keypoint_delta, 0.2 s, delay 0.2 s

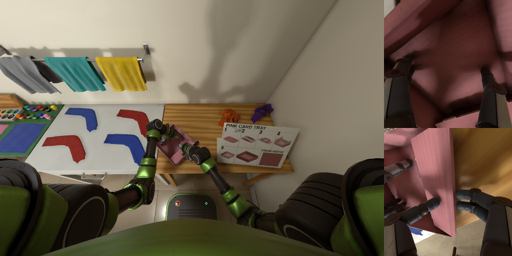R -45 822 321, -20 96 19, 70 27 -66, 27, tips 0 -23 128, 12 21 130, -12 22 129. L -150 852 425, -1 100 1, 98 1 17, 126, tips 0 75 146, 12 -74 147, -12 -74 147. Base. Head 0 57. Camera 869, 0 84 54, 100 0 0

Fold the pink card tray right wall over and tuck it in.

R504501496492493508484496516t500502500i500498500m500497500 L500502500498501500498499500t500497501i500501499m500501501 B500500500
